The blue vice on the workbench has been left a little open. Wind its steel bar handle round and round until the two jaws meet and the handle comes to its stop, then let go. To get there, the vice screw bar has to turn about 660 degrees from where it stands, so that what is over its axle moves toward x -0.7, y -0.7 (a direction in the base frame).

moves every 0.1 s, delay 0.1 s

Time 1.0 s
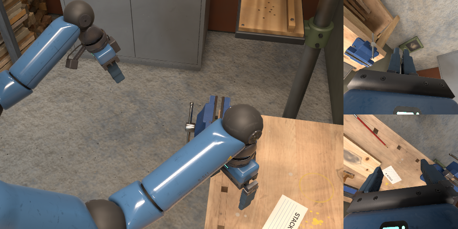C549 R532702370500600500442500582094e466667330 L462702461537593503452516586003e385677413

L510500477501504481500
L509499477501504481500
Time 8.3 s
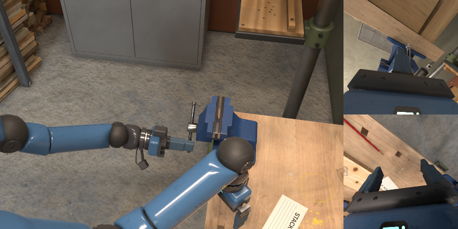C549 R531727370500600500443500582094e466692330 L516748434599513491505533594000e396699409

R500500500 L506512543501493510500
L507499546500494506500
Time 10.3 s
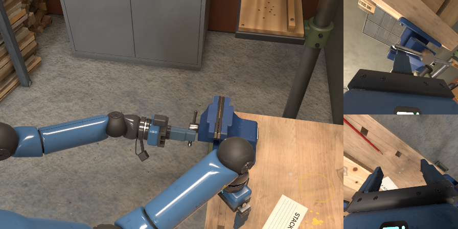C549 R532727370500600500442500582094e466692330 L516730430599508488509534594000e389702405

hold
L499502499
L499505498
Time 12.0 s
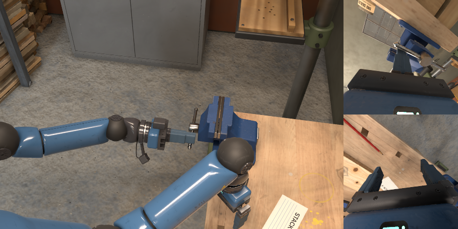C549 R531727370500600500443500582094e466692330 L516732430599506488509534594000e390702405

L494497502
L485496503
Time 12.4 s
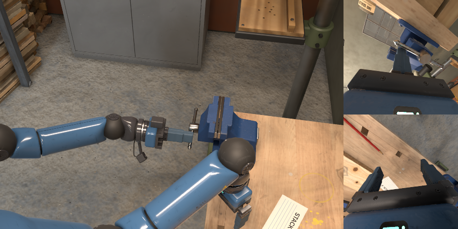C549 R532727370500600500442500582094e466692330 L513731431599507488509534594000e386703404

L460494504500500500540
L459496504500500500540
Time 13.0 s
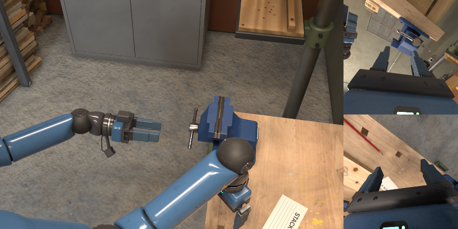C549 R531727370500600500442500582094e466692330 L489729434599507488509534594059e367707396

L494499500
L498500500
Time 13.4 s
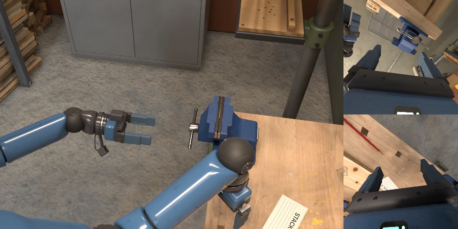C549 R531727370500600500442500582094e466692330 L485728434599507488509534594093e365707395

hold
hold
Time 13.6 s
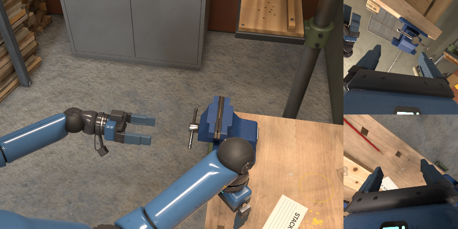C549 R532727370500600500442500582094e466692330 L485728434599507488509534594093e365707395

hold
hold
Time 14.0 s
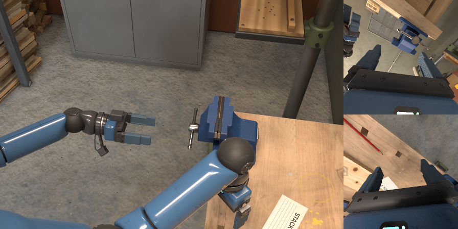C549 R531727370500600500442500582094e466692330 L485728434599507488509534594093e365707395

hold
hold
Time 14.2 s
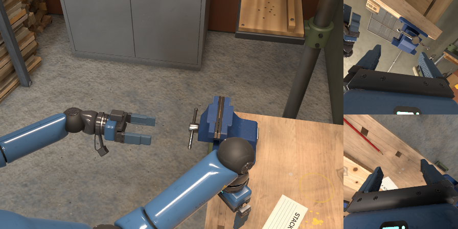C549 R531727370500600500442500582094e466692330 L486728434599507488509534594093e365707395

done
